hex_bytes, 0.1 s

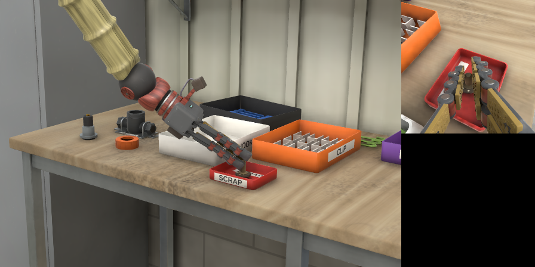R 90 452 1396, 81 56 -14, -17 -1 -99, 11. Camera 505, 0 28 96, 100 -1 0

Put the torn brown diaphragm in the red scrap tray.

800800800800800800C57
